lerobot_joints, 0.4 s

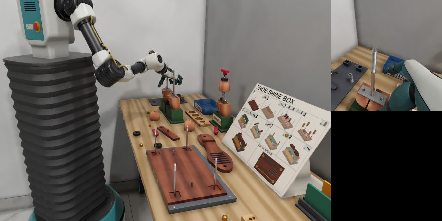R joints -14 36 110 13 -47 68, 444 -384 174, 36 33 -87, 77 -63 8, 96, tips 16 -12 123, 24 104 125, 6 106 126, -10 40 66, -21 39 60. Torso joints 453. Base. Camera -842 -1169 536, 80 50 -33, 53 -85 -1
{"j1.pos": -14.2, "j2.pos": 36.2, "j3.pos": 110.2, "j4.pos": 13.0, "j5.pos": -46.6, "j6.pos": 68.1, "grip.pos": 100, "thumb_x.pos": 15.6, "thumb_y.pos": -12.4, "thumb_z.pos": 122.8, "index_x.pos": 23.6, "index_y.pos": 104.0, "index_z.pos": 124.9, "middle_x.pos": 6.1, "middle_y.pos": 106.0, "middle_z.pos": 125.5, "ring_x.pos": -9.9, "ring_y.pos": 39.8, "ring_z.pos": 65.8, "little_x.pos": -21.4, "little_y.pos": 39.0, "little_z.pos": 59.5, "t1.pos": 453.4, "forward.pos": 0.0, "left.pos": 0.0, "turn_left.pos": 0.0}

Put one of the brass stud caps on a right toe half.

{"j1.pos": -20.3, "j2.pos": 36.7, "j3.pos": 116.0, "j4.pos": 9.5, "j5.pos": -46.6, "j6.pos": 71.4, "grip.pos": 73, "thumb_x.pos": 14.6, "thumb_y.pos": 3.6, "thumb_z.pos": 124.8, "index_x.pos": 23.5, "index_y.pos": 85.7, "index_z.pos": 125.3, "middle_x.pos": 6.1, "middle_y.pos": 86.1, "middle_z.pos": 125.6, "ring_x.pos": -10.0, "ring_y.pos": 39.8, "ring_z.pos": 65.9, "little_x.pos": -21.2, "little_y.pos": 39.0, "little_z.pos": 59.5, "t1.pos": 453.4, "forward.pos": 0.0, "left.pos": -0.1, "turn_left.pos": 0.0}
